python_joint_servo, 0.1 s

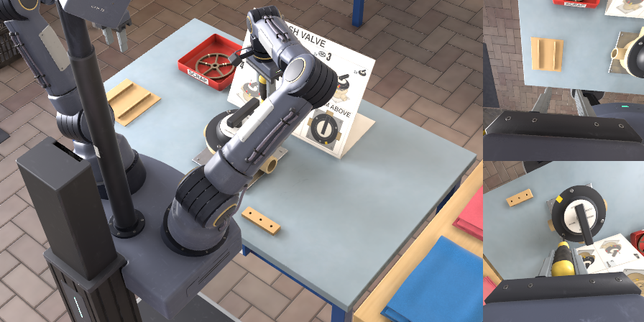R joints 5 43 49 91 -47 79 -108, 458 -45 260, -1 0 -100, 26 97 0, 29. L joints 3 -4 -15 109 -21 70 -12, 325 376 307, 0 0 -100, 0 -100 0, 46. Torso joints 568. Base. Camera -645 -980 1540, 50 47 -73, 65 -76 -5
right.servo_j([0.084, 0.757, 0.852, 1.582, -0.828, 1.381, -1.879])
right.gripper.move(0.029)
left.servo_j([0.053, -0.075, -0.262, 1.896, -0.375, 1.223, -0.204])
left.gripper.move(0.046)
torso.move(0.568)
base.move(0.000, 0.000, 0.000)

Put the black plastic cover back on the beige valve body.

right.servo_j([0.108, 0.781, 0.905, 1.581, -0.861, 1.409, -2.177])
right.gripper.move(0.000)
base.move(0.000, 0.000, 0.001)
